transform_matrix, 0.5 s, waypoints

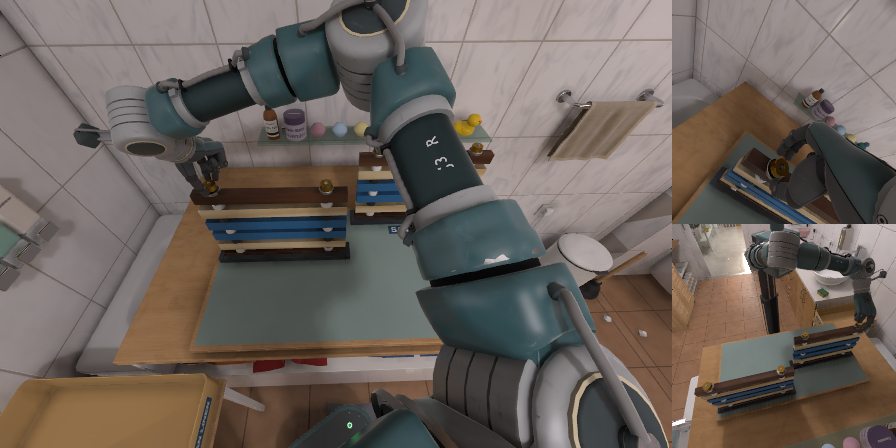R 635 -31 1150, 0 0 -100, 87 -48 0, 35, tips 15 23 124, 24 72 126, 6 73 125, -10 40 62, -22 40 56. Base. Head -32 50. Camera 120 -43 1520, 55 -34 -76, -53 -85 0
matrix: 0.485 0.875 0.001 0.635 0.875 -0.485 -0.005 -0.031 -0.004 0.003 -1.000 1.150; gripper: 0.035; thumb: 0.015 0.023 0.124; index: 0.024 0.072 0.126; middle: 0.006 0.073 0.125; ring: -0.010 0.040 0.062; little: -0.022 0.040 0.056
base: 0.000 0.000 0.000
head: -0.559 0.865

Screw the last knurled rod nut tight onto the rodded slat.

matrix: -0.435 0.900 0.006 0.634 0.900 0.435 0.002 -0.033 -0.001 0.006 -1.000 1.149; thumb: 0.015 0.022 0.124; middle: 0.007 0.072 0.125; ring: -0.010 0.040 0.066; little: -0.021 0.039 0.060
